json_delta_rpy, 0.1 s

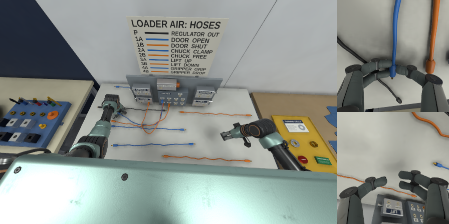R 370 -341 125, 23 12 -97, -48 88 0, 22, tips 0 -20 129, 12 19 130, -12 19 130. L 535 420 2, 11 22 -97, -89 45 0, 7, tips 0 13 128, 12 -10 129, -12 -13 130. Base. Camera 120 3 787, 50 3 -87, 6 -100 0

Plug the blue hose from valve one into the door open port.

{"right": {"position": {"x": 0.1, "y": 0.3, "z": 0.1}, "grip": 0.18}, "left": {"position": {"x": 0.3, "y": -5.8, "z": 8.4}, "rotation": {"roll": 0.0, "pitch": 0.0, "yaw": -2.5}, "grip": 0.00, "thumb": {"thumb_x": 0.0, "thumb_y": 0.4, "thumb_z": 1.2}, "index": {"index_x": 0.0, "index_y": 0.3, "index_z": 1.2}, "middle": {"middle_x": 0.0, "middle_y": -0.4, "middle_z": 1.0}}}
